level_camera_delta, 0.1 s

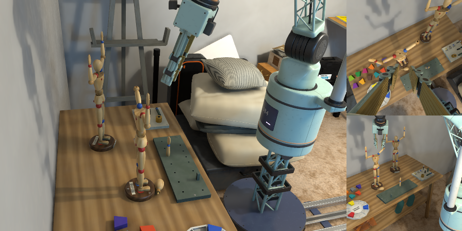R 17 389 919, -30 95 6, 34 5 94, 34. Camera 889, 3 50 86, 100 -7 0

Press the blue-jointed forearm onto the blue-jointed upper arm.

R503530534505504495500
